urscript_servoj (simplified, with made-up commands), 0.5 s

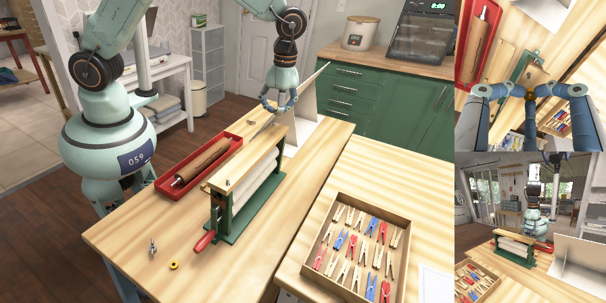R joints -26 29 88 -3 59 28, 490 238 237, 0 -1 -100, 100 0 0, 15, tips 0 -16 131, 14 7 131, -13 8 131. Torso joints 315. Base. Camera 754 -429 598, -45 68 -58, 83 56 2
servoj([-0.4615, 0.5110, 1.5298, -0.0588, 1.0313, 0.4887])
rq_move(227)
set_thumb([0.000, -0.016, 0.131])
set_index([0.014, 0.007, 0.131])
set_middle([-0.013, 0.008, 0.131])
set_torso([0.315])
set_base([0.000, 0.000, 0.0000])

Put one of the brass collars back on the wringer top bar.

servoj([-0.4810, 0.5279, 1.5742, -0.0598, 0.9692, 0.5123])
rq_move(254)
set_thumb([0.000, -0.011, 0.129])
set_index([0.006, 0.004, 0.126])
set_middle([-0.006, 0.004, 0.127])
set_base([0.000, 0.000, -0.0002])
